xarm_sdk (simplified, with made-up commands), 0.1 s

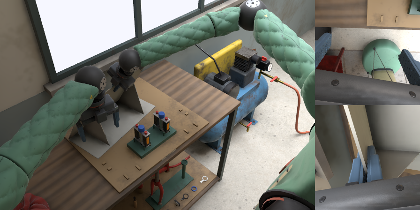R 917 -75 241, 49 5 -87, -86 -9 -50, 3. L 697 173 325, 2 -1 -100, -26 -97 0, 110. Camera 86 550 1050, 51 -55 -66, -74 -67 -1
right.set_servo_cartesian([916.7, -75.4, 240.9, -150.2, -0.1, -84.0])
right.set_gripper_position(22)
left.set_servo_cartesian([696.7, 173.4, 325.0, 179.8, -0.9, -15.1])
left.set_gripper_position(850)

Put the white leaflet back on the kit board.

right.set_servo_cartesian([917.1, -75.4, 241.4, -149.8, 0.2, -84.0])
right.set_gripper_position(331)
left.set_servo_cartesian([696.7, 173.5, 325.1, 179.8, -1.0, -15.1])
